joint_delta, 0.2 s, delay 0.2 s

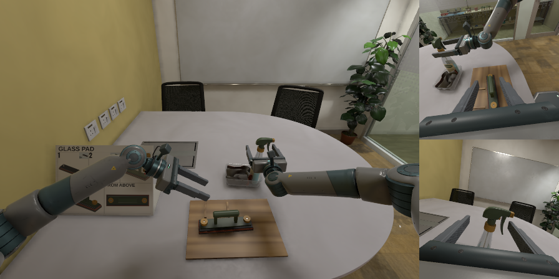R joints 83 34 -115 84 -21 -57 -59, 902 -241 211, 100 -1 -6, 0 -100 5, 112. L joints 61 38 -61 101 -81 56 -37, 628 17 218, 6 -81 -58, -100 -8 0, 60. Torso joints 696. Base. Head 0 30. Camera 147 0 696, 86 0 -50, 0 -100 0

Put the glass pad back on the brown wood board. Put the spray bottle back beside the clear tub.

R517566484684502387458500 L501500500500500501501500 T499 B500500500
